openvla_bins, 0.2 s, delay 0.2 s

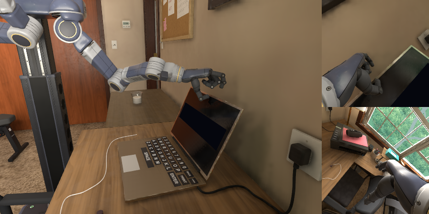R -432 -183 404, 2 95 30, 20 29 -94, 96, tips 15 -12 123, 21 106 124, 4 106 125, -13 107 122, -28 104 102. L 196 -47 691, 65 75 12, -74 59 32, 28, tips 16 -17 106, 16 -77 108, 6 -44 74, -10 -40 66, -22 -39 60. Camera 403, -2 -95 -30

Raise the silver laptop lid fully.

129 128 128 128 128 128 255 128 128 128 128 128 128 128 128 128 128 128 128 128 128 128 119 128 125 130 127 133 78 128 130 129 128 126 129 128 128 128 128 128 128 128 128 128
